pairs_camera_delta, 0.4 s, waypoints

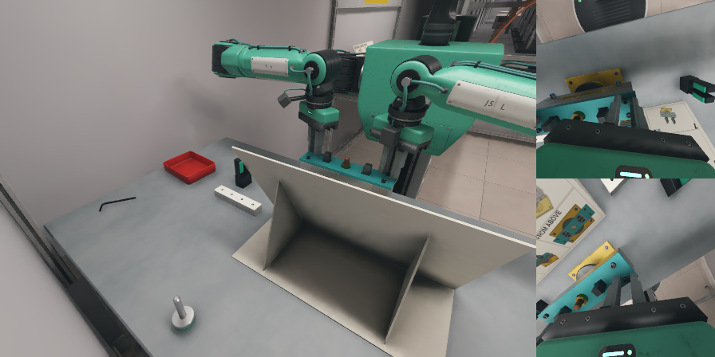R 128 -81 702, 3 83 56, -42 -49 76, 18. L 285 -18 599, 2 83 55, 51 47 -72, 18. Base. Camera 474, -2 -83 -55

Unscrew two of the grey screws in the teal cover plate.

R: position x=-1 y=+0 z=+1 rotation rx=+1.1 ry=+38.0 rz=+25.4 | L: position x=-1 y=+0 z=+0 rotation rx=+0.9 ry=+38.1 rz=+25.5 | base forward=+0 left=+0 turn_left=+0.0
